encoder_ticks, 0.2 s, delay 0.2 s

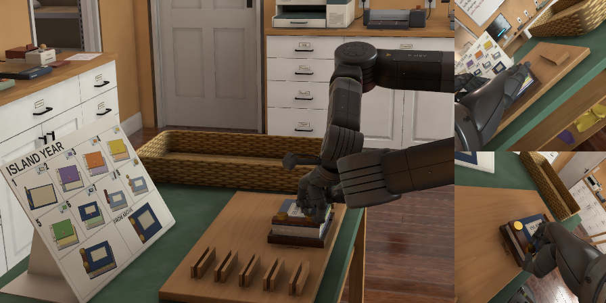R joints 96 14 -110 102 72 -104 154, 438 -84 71, 1 1 -100, 43 -90 0, 10, tips 17 29 106, 19 64 108, 7 45 63, -10 43 55, -22 42 51. L joints 76 -7 -110 101 -164 85 -77, 377 -178 22, 27 -10 -96, -90 32 -29, 30, tips 55 -104 75, 27 -144 97, 5 -153 102, -17 -145 98, -40 -123 86. Torso joints 279. Base. Camera 390 1337 667, 15 -94 -29, -99 -15 -3
3137,2202,801,3207,2866,866,3797,10,17,29,106,19,64,108,7,45,63,-10,43,55,-22,42,51,2913,1970,797,3196,178,3013,1170,30,55,-104,75,27,-144,97,5,-153,102,-17,-145,98,-40,-123,86,279,0,0,2048

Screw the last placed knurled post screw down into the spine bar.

3136,2200,803,3199,2876,862,3797,12,17,28,106,19,65,108,7,45,63,-11,44,55,-22,42,51,2913,1970,799,3193,187,3007,1166,26,56,-104,75,27,-144,97,5,-148,108,-17,-144,98,-40,-123,85,278,0,0,2048
